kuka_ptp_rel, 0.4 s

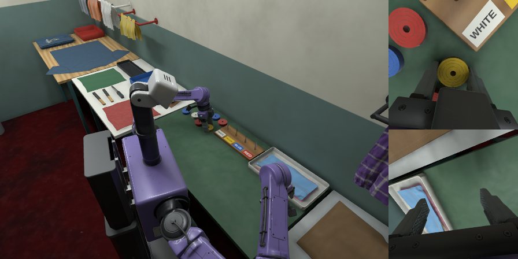R joints 106 74 98 128 -49 -109 -6, 442 -244 113, 33 9 -94, -94 -9 -34, 93. L joints 147 92 41 121 -51 -105 19, 427 367 17, 15 -14 -98, -70 -72 0, 53. Torso joints 542. Base. Camera -2 -633 887, 25 73 -63, 94 -35 -3

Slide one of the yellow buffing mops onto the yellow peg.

L: PTP_REL {A1 1.95, A2 -2.98, A3 2.09, A4 -1.38, A5 5.42, A6 -3.19, A7 2.53}
L: GRIP(51.7)
